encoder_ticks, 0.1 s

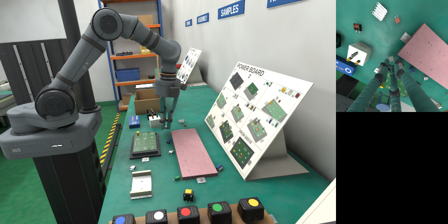R joints -60 -48 35 90 -18 74 98, 13 480 39, 0 -14 -99, 21 97 -14, 17. Torso joints 663. Base. Camera 775 440 396, -93 7 -36, 10 99 -7
1368,1498,2448,3067,1844,2892,3162,17,663,0,0,2048

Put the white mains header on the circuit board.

1331,1576,2494,2994,1816,3004,3274,15,663,0,0,2048
